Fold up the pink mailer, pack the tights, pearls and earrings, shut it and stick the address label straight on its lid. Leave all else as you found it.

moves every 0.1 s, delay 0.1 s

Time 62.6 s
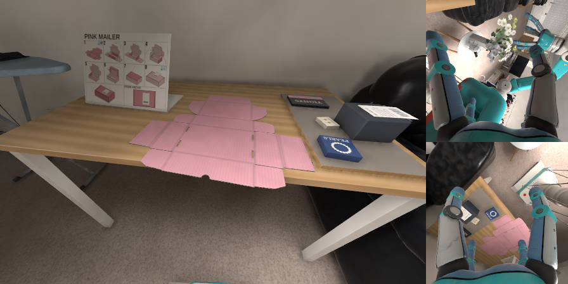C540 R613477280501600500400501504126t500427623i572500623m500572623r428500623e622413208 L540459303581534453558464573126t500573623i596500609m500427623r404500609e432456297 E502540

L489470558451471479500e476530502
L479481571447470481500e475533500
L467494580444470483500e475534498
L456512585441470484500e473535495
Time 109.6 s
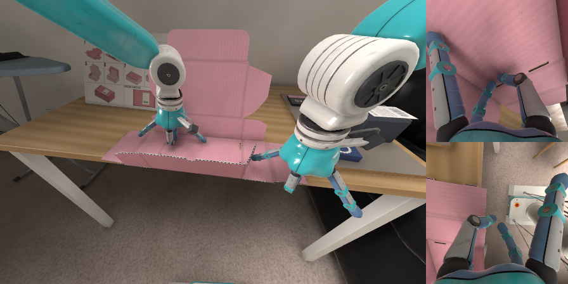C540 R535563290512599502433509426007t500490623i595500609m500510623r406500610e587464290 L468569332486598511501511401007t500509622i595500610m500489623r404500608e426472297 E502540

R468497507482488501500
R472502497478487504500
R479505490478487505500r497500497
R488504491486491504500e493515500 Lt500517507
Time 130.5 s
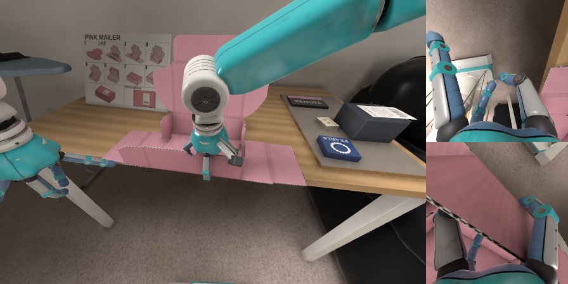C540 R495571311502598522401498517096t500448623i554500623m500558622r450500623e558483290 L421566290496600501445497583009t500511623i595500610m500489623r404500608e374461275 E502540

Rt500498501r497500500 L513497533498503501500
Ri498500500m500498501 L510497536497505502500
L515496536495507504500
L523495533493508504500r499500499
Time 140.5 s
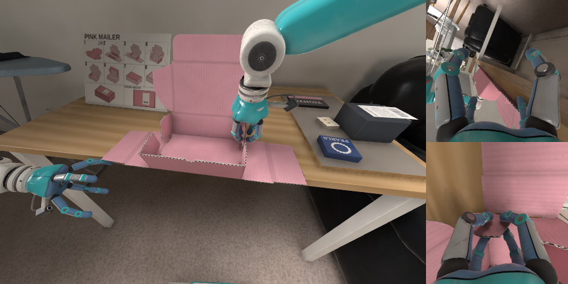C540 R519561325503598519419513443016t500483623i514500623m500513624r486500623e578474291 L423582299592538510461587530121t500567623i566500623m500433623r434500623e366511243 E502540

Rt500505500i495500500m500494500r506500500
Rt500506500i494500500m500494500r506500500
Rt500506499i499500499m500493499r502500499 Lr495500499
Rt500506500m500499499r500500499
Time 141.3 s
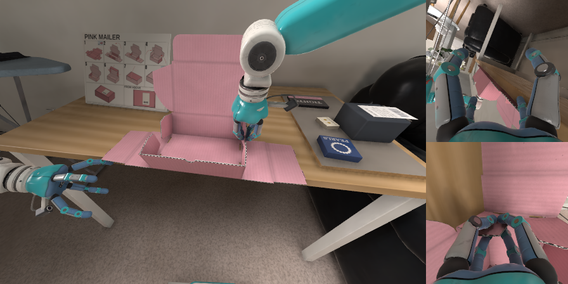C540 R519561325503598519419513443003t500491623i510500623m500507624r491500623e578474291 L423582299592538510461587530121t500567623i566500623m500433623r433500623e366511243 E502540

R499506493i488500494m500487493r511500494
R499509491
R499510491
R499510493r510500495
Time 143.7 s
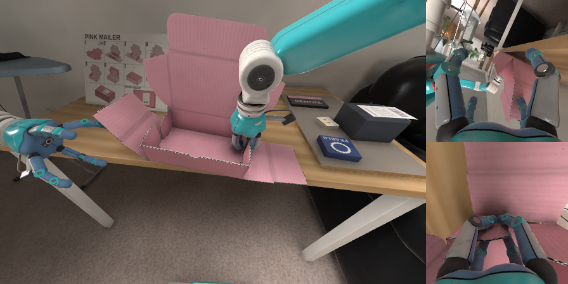C540 R519567322503598519419513443003t500491623i509500623m500507624r493500623e578478291 L436550301595529487479588542121t500567623i566500623m500433623r433500623e365507245 E502540

L525500529524513493500e529518532
L526502527523509493500
R501508500500500499500 L526502516517504495500
L527501505510499497500t500498500i498500500m500503500r502500500
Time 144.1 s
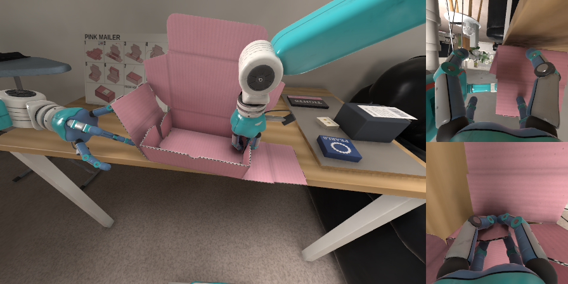C540 R519567321503598520419514443003t500491623i509500623m500507624r493500623e578478291 L447550311595525482494572570121t500567623i566500623m500433623r433500623e376514255 E502540

L524500499507493500500t500495501i492500502m500508502r508500502
L519499497507488503500t500486502i479500503m500521503r522500503
L515499496507487506500t500477501i465500500m500534500r536500501
L514501494507488507500t500468498i454500492m500547492r549500493
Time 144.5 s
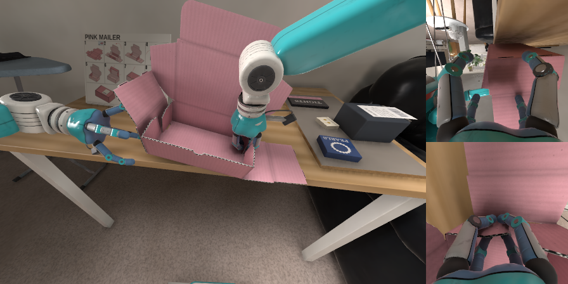C540 R519567322503598520419514443004t500490623i510500624m500507624r493500623e578478291 L455550311596528499482563576087t500553625i547500626m500452626r449500625e373516249 E502540

L514502493507489508500t500509498i514500498m500486498r490500498e487493487
R499508499 L515502493506489508500i529500499m500473498r476500497e488491491
L513500502504492505500m500463497r459500498e495494500
L510501509501497503500t500502499i506500498m500484496r477500496
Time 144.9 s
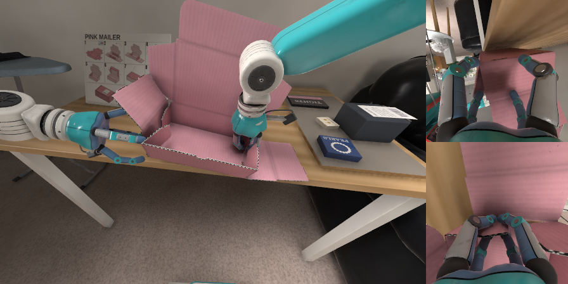C540 R520567322504598520419515443004t500489623i510500624m500507624r493500623e578478291 L459551310592536516465553577105t500559624i556500624m500442624r443500623e369513245 E502540

L509501509502499508500t500499500i503500499m500488496r483500496
L510502502505499515500t500496500i499500500m500497499r496500499
L511503497505499519500i499500500m500507502r509500503
L510504495504498520500t500496500m500508502r511500504
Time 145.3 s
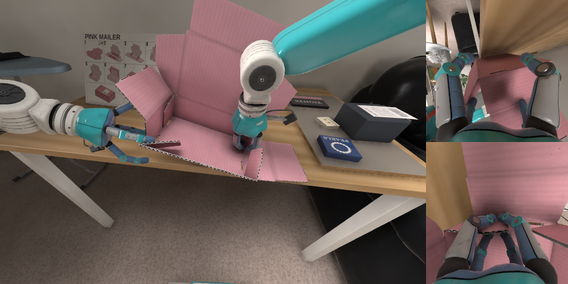C540 R520567322503598520418514444005t500488624i511500624m500507623r493500623e578478291 L462551312584549522455541579109t500556623i557500623m500434621r427500619e368506252 E502540

L509507494503497520500t500498500i496500500m500510502r515500505
L512510492503498519500t500500499m500507501r518500506e506492516
L514511493503498519500t500496500i496500500m500506501r527500508
L514514494502499521500i496500500m500506500r529500508
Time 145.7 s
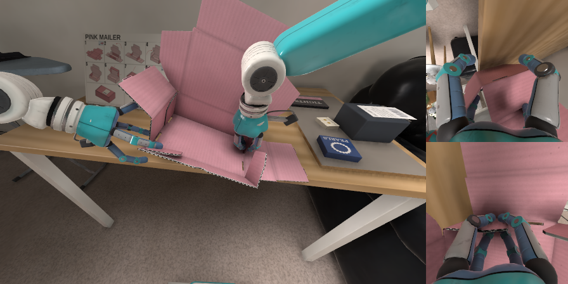C540 R521568322504598520418515444006t500487624i511500624m500507623r494500622e579478291 L462552311570562534441524577098t500554623i553500623m500442623r417500615e367500255 E502540

L514517495500501524500t500495500i496500500
L514518495496505526500t500508500i496500500m500505500r517500509
L514513499492507525500i496500500m500506500r512500507
L512509500488508524500i495500500m500501500
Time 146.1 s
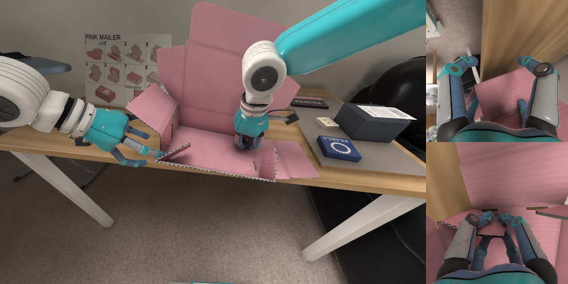C540 R522567323505598521417516446010t500482626i510500624m500506623r494500622e579478291 L462556311552578535435509576103t500557623i549500623m500441622r431500620e371503260 E502540

L513509500486509523500t500498500i494500499m500511501r517500504
L513509500490509522500t500484500i480500497m500527500r532500502
L512509500495507519500t500481500i477500496m500533499r532500500
L509503503499503512500t500484499i480500495m500531498r522500497
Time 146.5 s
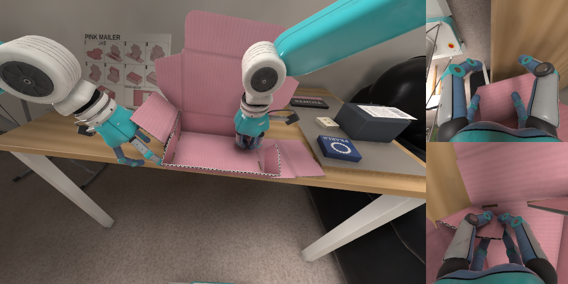C540 R522568323506597522417517447011t500481626i510500624m500505623r494500623e578478291 L462560309535591521441504581086t500546624i532500621m500447622r460500623e378500270 E502540

Li488500497m500529498r513500498
Lt500495500m500528497r507500499
L505500505502498505500t500503500i519500504m500509501r488500501
Li521500505m500510501
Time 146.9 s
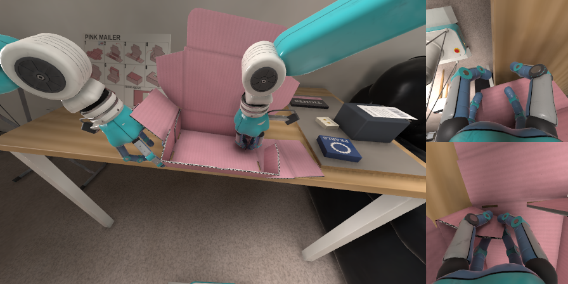C540 R522568323505597522417517447011t500481626i510500624m500505623r494500623e578478291 L463560309533592519443503582074t500538623i524500620m500450622r470500622e379499272 E502540

Lm500512501
L503501504t500505500i511500501m500511501r492500500
L497501504t500506500i508500500m500510501r490500500
L490501504m500511501r489500500
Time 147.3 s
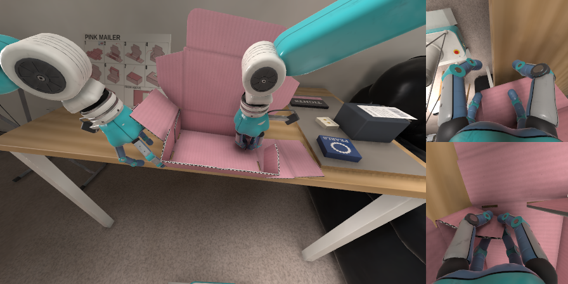C540 R521568323505597522417516446011t500482626i510500624m500505623r494500623e578478291 L461561310532593520443502582082t500544623i544500623m500449623r459500623e379499271 E502540

L486501503t500502500i503500500m500512500r489500500
L483501502500497502500t500505500i506500500m500508500r485500500
L479501502499496498500t500513500i514500500m500494501r476500498
L475501501496495492500t500519500i519500500m500478500r467500495
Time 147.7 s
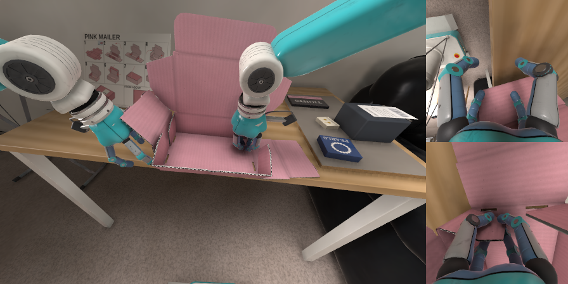C540 R519568322504598520418515444007t500486625i510500624m500506623r494500623e577478291 L454561311531593521440502580083t500552623i551500624m500456624r446500624e374497268 E502540

L471501501493492485500t500515500m500478499r472500494
L471502501491490481500t500509499r481500494
L471500501489489479500t500503500r493500498
Rt500509496i488501494r509500495 L471499501488489479500r499500500
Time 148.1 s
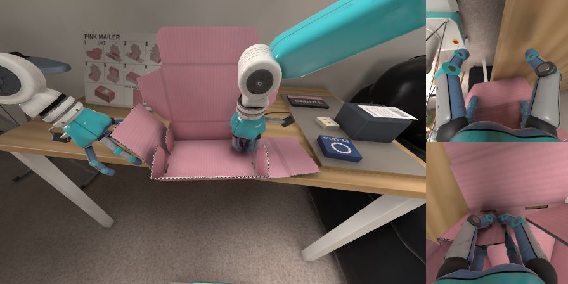C540 R519569321504598520419514443006t500488624i509500623m500506623r494500623e577479291 L442562311552584515434528570119t500567623i566500623m500435623r419500618e365493257 E502540

L470498501487490480500r506500503
Ri488501494 L472497499486491480500r512500504
Ri488502494 L473496498485492480500r512500504
Ri489502494 L473495498484493480500
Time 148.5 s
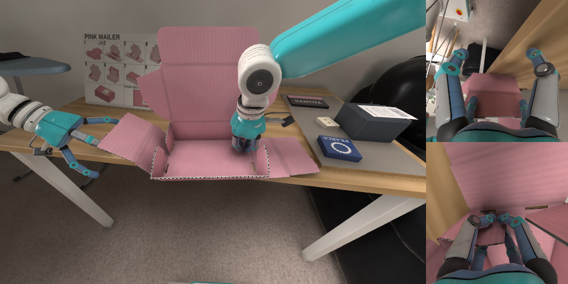C540 R519569321504598520419514443006t500488625i509500623m500507623r494500623e577479291 L430561312573568508438560551119t500566623i566500623m500434623r429500622e361496248 E502540

Ri489502494 L473496498483494480500r504500501
Ri488503494m501487493 L476497498485496483500
Ri489503494m501487493 L486499498491498490500t500504499
Rt500508496i489503494m501487493 Lt500505498
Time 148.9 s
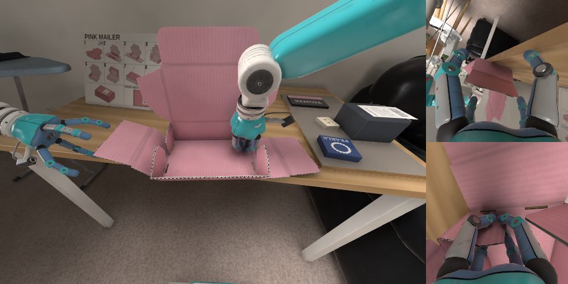C540 R519569321504598520419514443006t500488625i509500623m500506623r494500623e577479291 L421558311586550502452581534117t500564624i566500623m500434623r433500623e362501246 E502540

Ri489504494m501487493 Lt500505498
Ri489504494m501487493 Lt500505498
Rt500505497i492503496m501491495r506500496 Lt500506499
Rt500501499i498501499m500498499r502500499 Lt500506499
Rt500499500i501500500m500501500r499500500
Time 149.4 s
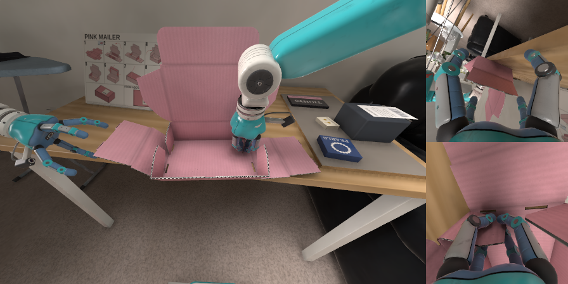C540 R519569321504598520419514443007t500487624i509500624m500507623r493500623e577479291 L421558311587550502452581534118t500565623i566500623m500434623r433500623e362501246 E502540

Rt500498500i502500500m500502500r498500500 Lt500507498
Rt500497500i503500500m500503500r497500500
Rt500495500i505500500m500507500r494500500
Rt500492499i510500499m500513499r490500500 Lt500508498
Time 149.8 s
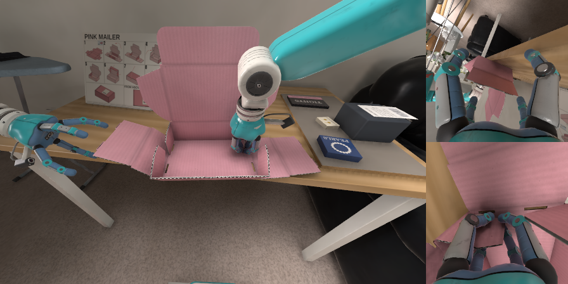C540 R519570321503598519419514443014t500483625i513500624m500511624r490500623e577479291 L421558311587550502452581534118t500565623i566500623m500434623r433500623e362501246 E502540

hold
Rt500499499i505500500m500506500
Rr496500500 Lt500508498
R501498501499500500500
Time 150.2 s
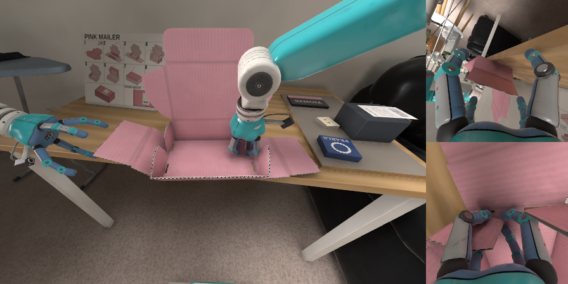C540 R519570321503598519419514443028t500478624i520500623m500520623r481500623e577479291 L421558311587550502452581534118t500565624i566500623m500434623r433500623e362501246 E502540

R504495504498501501500 Lt500509498
R507496506497502501500t500501500 Lt500509497
R505504504
R501511502
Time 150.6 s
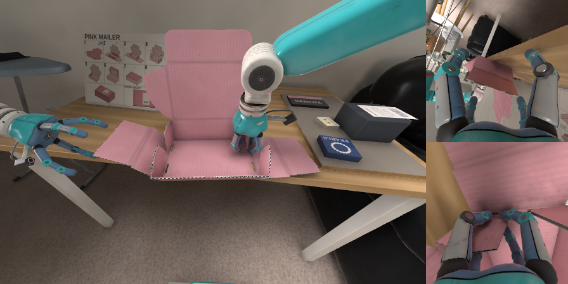C540 R521570323503599516418511444027t500480624i520500623m500520623r480500623e578480290 L421558311587550502452581534119t500566624i566500623m500434623r433500623e362501246 E502540

R499508500 Lt500510497
hold
Ri500500501
hold
R500502500t500499499i502500501m500504501r498500500
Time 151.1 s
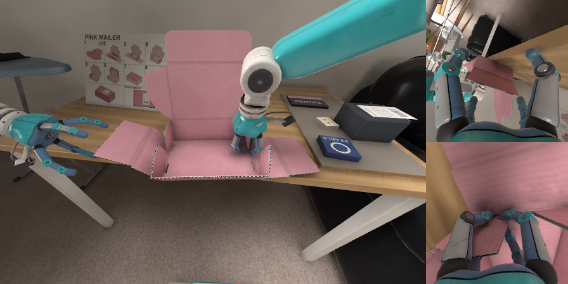C540 R521570323503599516418511444026t500480624i520500622m500519622r480500623e578480291 L421558311587550502452581534120t500567623i566500623m500434623r433500623e362501246 E502540

R500488501t500499500m500504502
R501472502t500494500i508500502m500510502r494500501
R500461501500500500500i507500500m500507500e508473502
R501461498500499500500t500495500r495500501e509472501
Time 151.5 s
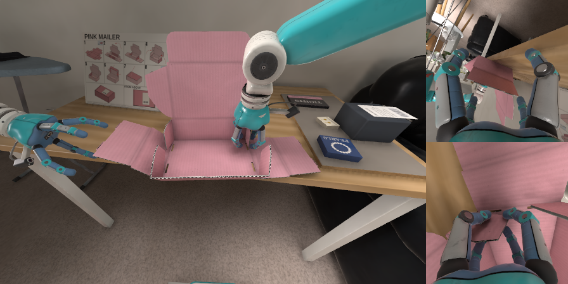C540 R521561324503599516418511444038t500475623i525500624m500526624r476500623e580474291 L421558311587550502452581533119t500566624i566500623m500434623r433500623e362501246 E502540

R503468498501494500500t500489500i510500499m500510499r489500500e509477500 Lt500510496
R505476498501489500500t500489500i510500500m500510500r489500500
R505480497502487500500
R504483497502488499500 Lt500510497
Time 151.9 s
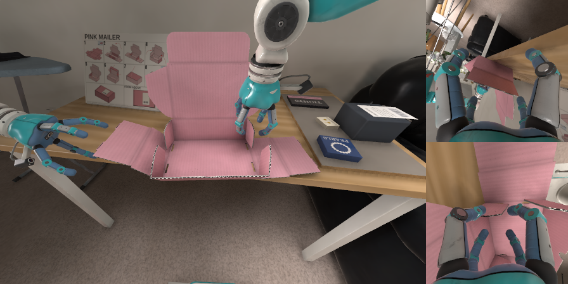C540 R523549323500598518426513434058t500464623i535500623m500535623r465500624e585465290 L421558311587550502452581533119t500566623i566500623m500434623r433500623e362501246 E502540

R502489499501493499500
hold
hold
hold
hold
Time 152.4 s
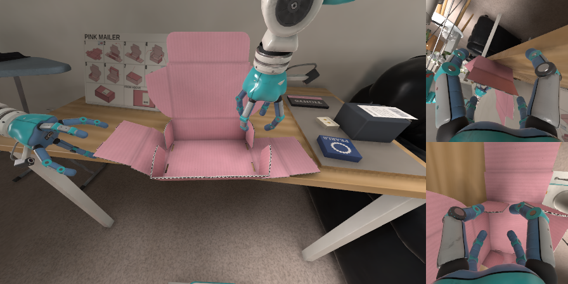C540 R523547323500598519431514429060t500463623i536500623m500537623r464500624e586463290 L421558311587550502452581533119t500566623i566500623m500434623r433500623e362501246 E502540

hold
R500500500
Lt500511497
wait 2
R504512500 L502500481499498498500
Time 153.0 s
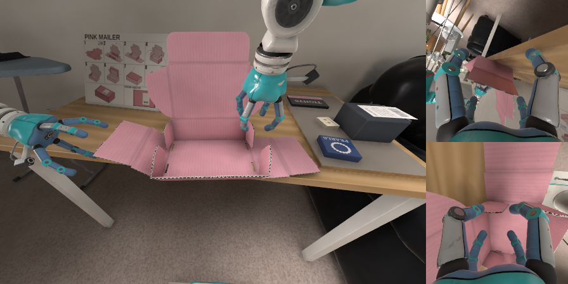C540 R524547323500598519431514429060t500463623i536500623m500537623r464500624e586463290 L421558311587550502452581533119t500566623i566500623m500434623r433500623e362501246 E502540

R508525501 L505497462498495495500
R507530502 L507494452498494494500t500499500e483490460
R503529502 L507495454498494494500t500492502e486488463
R500531503 L510507458497495493500t500491503e495504465
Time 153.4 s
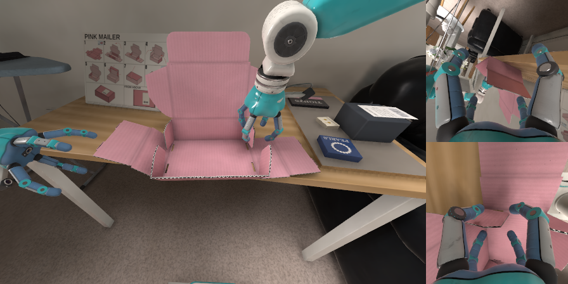C540 R526559324500598519431514429060t500463623i536500623m500537623r464500624e586471290 L424557294590544508456586527125t500572622i566500623m500434623r433500623e356497230 E502540

R499529503t500505500i495500500m500496500r505500500 L516517466498495493500e504521468
R497517501t500513500i488500500m500488500r513500500 L528515480498494493500e508524481
R497505500t500513500i488500500m500488500 L536506494498495494500t500499500e510521495
R498499501t500506500i494500500m500493500r506500500 L526501499
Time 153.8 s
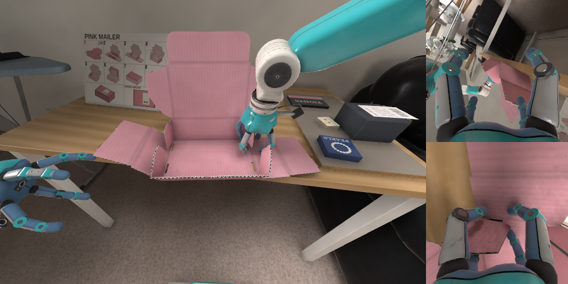C540 R525568324500598519431514429042t500473624i528500624m500528623r473500624e583477290 L435562285593535514463590521120t500567623i566500623m500434623r433500623e358506222 E502540

Rt500505498i492500498m500492498r508500497 L509500500500499499500
Rt500503500i496500500m500496500r504500500
Rt500503499i496500499m500496499r505500499
Rt500506498i493500497m500493497r508500497
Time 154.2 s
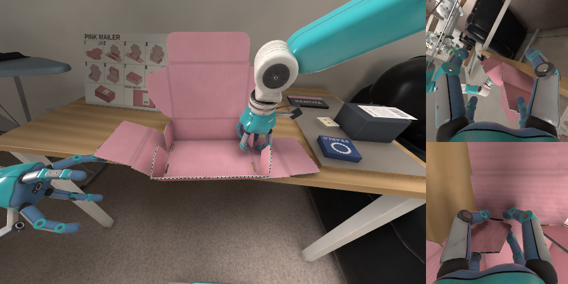C540 R525568324500598519431514429031t500478623i522500623m500522623r479500623e583477290 L437563285593534515463591520119t500566623i566500623m500434623r433500623e359507221 E502540

Rt500504500i496500500m500496500r504500500
hold
Rt500502502i499500502m500499502r501500502
Rt500503501i497500501m500497501r503500501
Rt500505500i496500500m500496500r504500500
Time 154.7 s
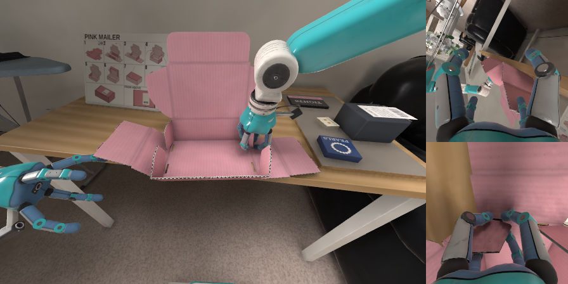C540 R525568324500598519431514429022t500483623i518500623m500518623r483500623e583477290 L437563285593534515463591520119t500566623i566500623m500434623r433500623e359507221 E502540

Rt500506500i495500500m500495500r505500500
Rt500505500i495500500m500495500r505500500
Rt500505500i495500500m500495500r505500500
Rt500505500i494500500m500495500r505500500
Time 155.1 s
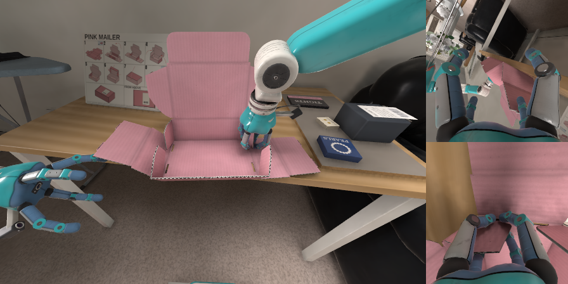C540 R525568324500598519431514429011t500489623i513500623m500513623r488500623e583477290 L437563285593534515463591520119t500566623i566500623m500434623r433500623e359507221 E502540

Rt500506500i494500500m500495500r506500500
Rt500500499i496500499m500494499r501500499
Rt500503498i496500498m500496498r505500498
Rt500507496i491500495m500492495r510500494
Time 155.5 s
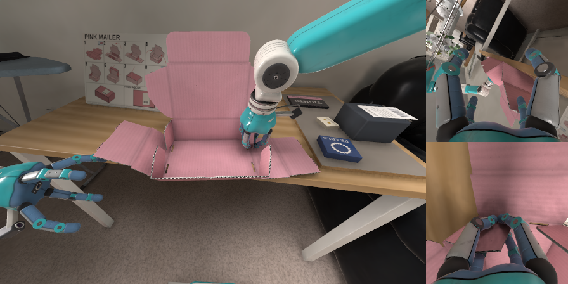C540 R525568324500598519431514429005t500491624i510500624m500510624r489500624e583477290 L437563285593534515463591520119t500566623i566500623m500434623r433500623e359507221 E502540

Rt500511495i487500492m500488493r515500492
R500499499t500511494i486500491m500487492r515500491
R500502498
R500504497
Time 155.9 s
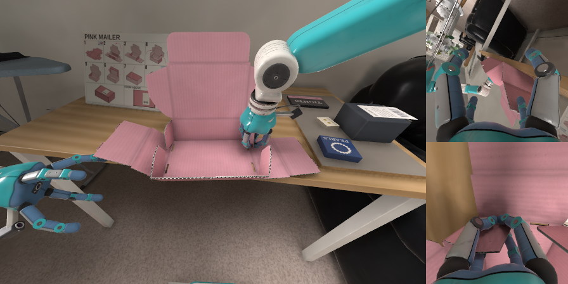C540 R525568324500598519431514429002t500493623i508500623m500508623r491500623e583477290 L437563285593534515463591520119t500566623i566500623m500434623r433500623e359507221 E502540

R500506497i487500493
R500507497
R500508498
R500509499
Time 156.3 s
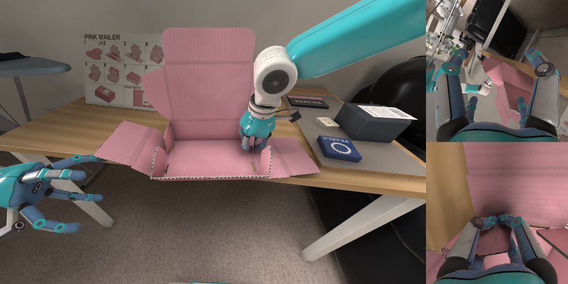C540 R525570324500598520431514429002t500493623i508500623m500508623r492500623e583479290 L437563285593534515463591520119t500566623i566500623m500434623r433500623e359507222 E502540

R501508499
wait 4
L500499501
hold
hold
hold
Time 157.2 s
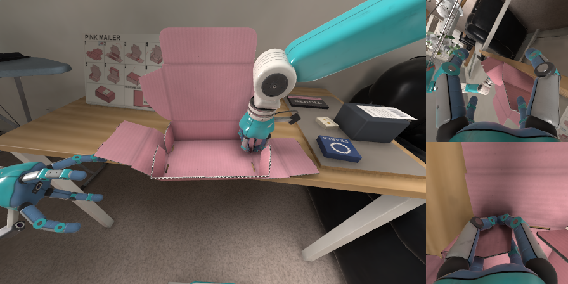C540 R524571324500598520430514430002t500493623i508500623m500508622r492500623e583479290 L437563285593534515463591520119t500566623i566500623m500434623r433500623e359508222 E502540

L506483507500503499500
L512468512501507498500
L518468511504510497500
L521478508509513497500e505504521
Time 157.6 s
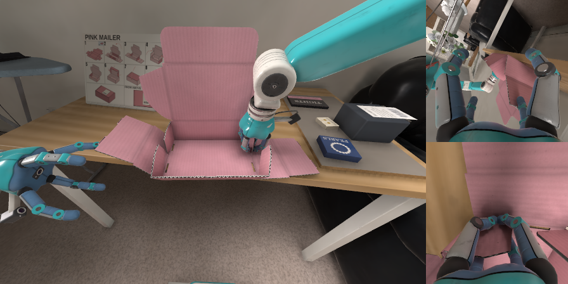C540 R524571324500598520430514430002t500493623i508500623m500508622r492500623e583479290 L442553288595531507468591526120t500566623i566500623m500434623r433500623e359506227 E502540

L521488511517515497500e511513523
L520496516524515497500e517519523
L520500517525512497500
L521502516522508498500
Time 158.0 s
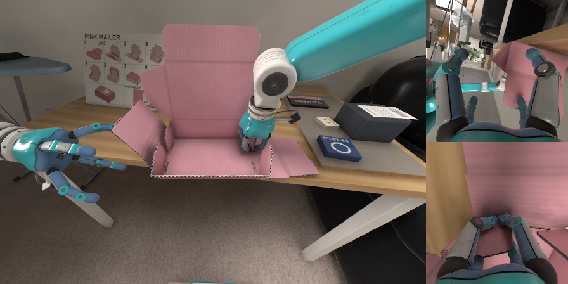C540 R524571324500598520430514430002t500493623i508500623m500508622r492500623e583479290 L450550293596527496480579558120t500566623i566500623m500434623r433500623e365513236 E502540

L523501513516503498500
L525500509510498498500t500498500m500501500r501500500
L522499503507492501500t500493501i491500502m500510502r510500502
L517499498506487504500t500486502i478500503m500522503r522500503
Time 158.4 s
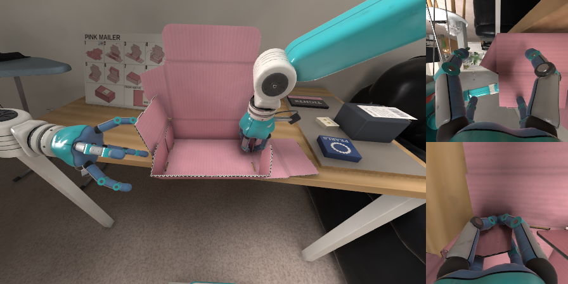C540 R524571324500598520430514430002t500493623i508500623m500508622r492500623e583479290 L460551297597526503480567571115t500564623i565500624m500436623r435500623e370519238 E502540

L514499496506487506500t500476501i463500500m500536500r537500500e490492491
L513500495506488508500t500469497i454500491m500546491r547500492
L513501496506488509500t500510498i515500497m500485497r486500497
L513501498506489508500r467500497
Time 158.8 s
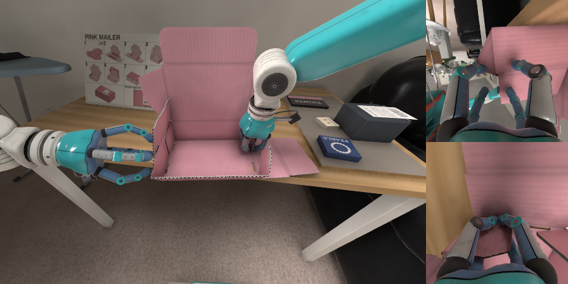C540 R525571324500598520431514430002t500493623i508500623m500508622r492500623e583479290 L466551296591535524460557571054t500540624i528500623m500472623r471500623e366513237 E502540

L508499507i535500500m500467501r456500497
L503498517501498501500i523500497r470500493
L501500522i515500497r482500494
L501499521i510500498r491500497
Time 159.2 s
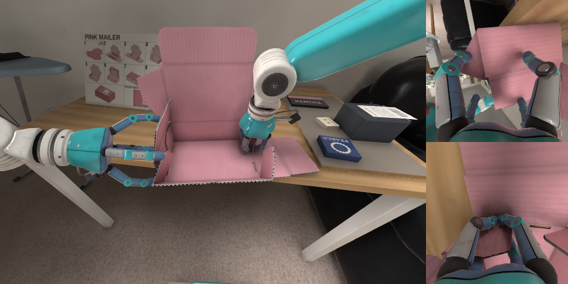C540 R525571324500598520431514429002t500493623i508500623m500508622r491500623e583479290 L468551301588537530453553571108t500561623i565500622m500440624r426500619e366511243 E502540

L501499513i499500500r499500500
L500499505i494500501r504500502
Li492500502r508500503
Li492500501r510500503
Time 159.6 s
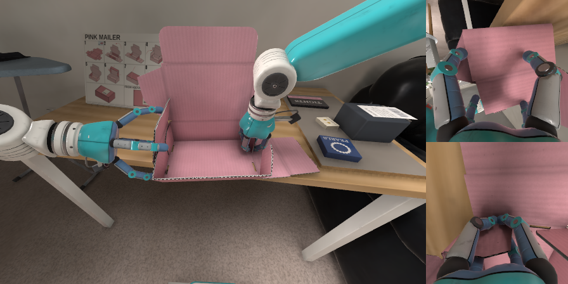C540 R525571324500598520431514429002t500493623i508500623m500508622r492500623e583479290 L468551305588537530453553571109t500562623i567500622m500440624r426500619e368512244 E502540

Li492500501r511500503
Li491500502r510500503
Li492500502r509500503
Li491500502r508500502
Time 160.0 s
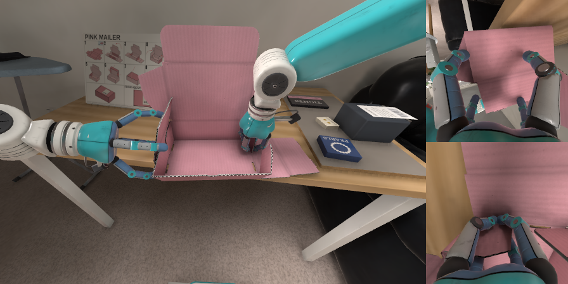C540 R525571324500598520431514429002t500493623i508500623m500508622r492500623e583479290 L468551304588537530453553571109t500562623i564500622m500440624r436500622e368512244 E502540

Lr507500502
Li491500502
hold
Li491500502
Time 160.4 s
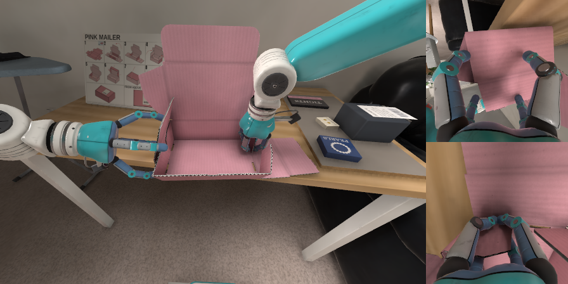C540 R525571324500598520431514429002t500493623i508500623m500508622r492500623e583479290 L468551304588537530453553571109t500562623i563500623m500440624r440500624e367512244 E502540

hold
Li491500502
Lr502500500
hold
